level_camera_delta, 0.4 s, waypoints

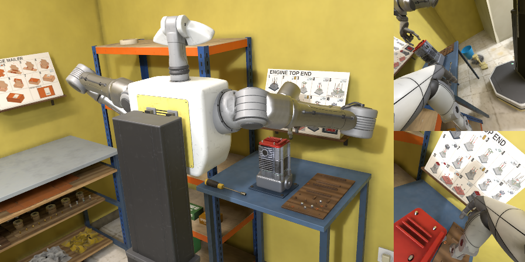R 384 556 1563, -2 100 0, 57 1 82, 44, tips 12 9 132, 16 91 133, 7 47 80, -11 44 72. L -191 701 1604, 0 100 0, -93 0 36, 74, tips 9 10 133, 16 -112 134, 6 -47 81, -11 -43 72. Base. Camera 817, -2 31 95, 100 8 0

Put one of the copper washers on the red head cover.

R535584499502481500478t503516490i501483491m500500500r500500500 L500500501500500500501t500500500i500500500m500500500r500500500 B500500500
